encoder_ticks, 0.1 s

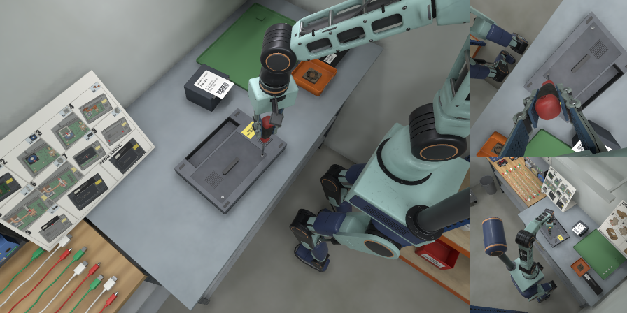R joints -27 7 1 116 0 57 -116, 373 182 191, 0 -1 -100, 58 81 -1, 31. Torso joints 355. Base. Camera 177 574 884, 27 -36 -89, -79 -61 0
1742,2128,2063,3369,2043,2700,729,31,355,0,0,2048

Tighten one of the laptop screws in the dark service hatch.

1725,2127,2042,3371,2048,2698,1052,22,355,0,0,2048
